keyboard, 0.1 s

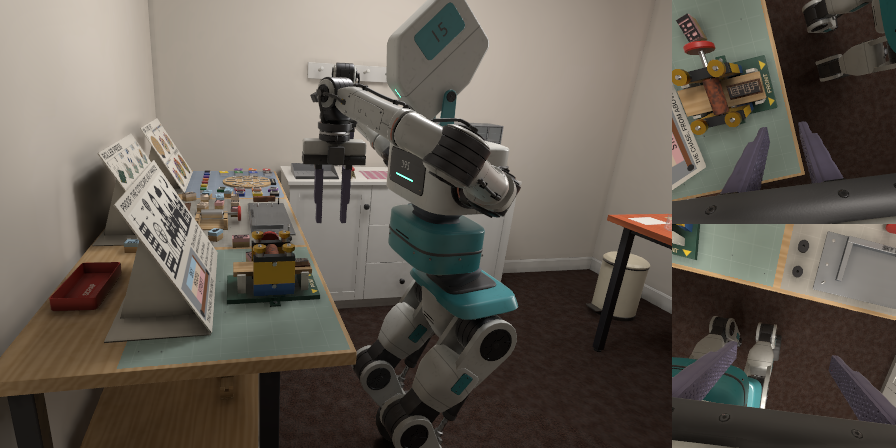R 22 245 1337, 0 100 -1, -29 1 96, 128. L 4 286 932, 1 100 0, 99 -1 14, 42. Base. Camera 1327, 2 31 95, 100 -5 0

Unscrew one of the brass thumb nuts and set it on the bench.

L> a9 f2 e12
